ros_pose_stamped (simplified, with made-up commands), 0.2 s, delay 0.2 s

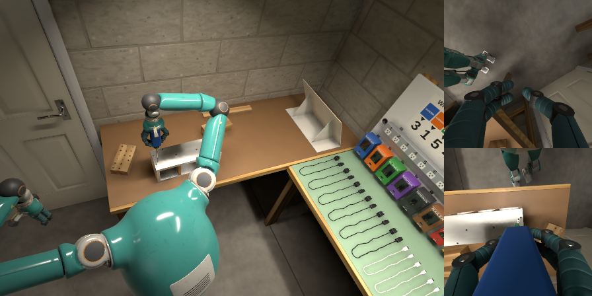R 354 -190 304, 0 -1 -100, 35 94 0, 35, tips 0 -26 145, 12 26 146, -12 27 146. L 358 337 177, 1 0 -100, 84 54 1, 14, tips 0 16 146, 12 -15 147, -12 -15 147. Base. Camera -361 174 1234, 42 -49 -77, -65 -75 12
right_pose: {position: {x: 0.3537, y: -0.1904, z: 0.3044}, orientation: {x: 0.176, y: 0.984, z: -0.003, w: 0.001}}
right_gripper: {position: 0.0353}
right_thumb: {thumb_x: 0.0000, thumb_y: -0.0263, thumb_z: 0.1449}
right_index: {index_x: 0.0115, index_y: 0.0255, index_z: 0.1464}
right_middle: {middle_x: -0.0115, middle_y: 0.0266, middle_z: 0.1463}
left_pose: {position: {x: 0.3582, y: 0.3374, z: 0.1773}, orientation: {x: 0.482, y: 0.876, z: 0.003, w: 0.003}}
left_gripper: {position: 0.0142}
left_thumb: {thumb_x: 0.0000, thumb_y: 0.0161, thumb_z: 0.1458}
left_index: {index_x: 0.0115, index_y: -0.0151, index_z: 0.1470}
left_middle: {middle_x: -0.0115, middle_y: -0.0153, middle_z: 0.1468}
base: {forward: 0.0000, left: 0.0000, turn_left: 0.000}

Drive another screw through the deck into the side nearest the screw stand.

right_pose: {position: {x: 0.3555, y: -0.1819, z: 0.2903}, orientation: {x: 0.176, y: 0.984, z: -0.003, w: 0.001}}
right_gripper: {position: 0.0206}
right_thumb: {thumb_x: 0.0000, thumb_y: 0.0086, thumb_z: 0.1275}
right_index: {index_x: 0.0115, index_y: -0.0026, index_z: 0.1352}
right_middle: {middle_x: -0.0115, middle_y: -0.0033, middle_z: 0.1343}
left_pose: {position: {x: 0.3581, y: 0.3375, z: 0.1773}, orientation: {x: 0.482, y: 0.876, z: 0.003, w: 0.003}}
left_gripper: {position: 0.0144}
left_index: {index_x: 0.0115, index_y: -0.0151, index_z: 0.1471}
left_middle: {middle_x: -0.0115, middle_y: -0.0148, middle_z: 0.1463}
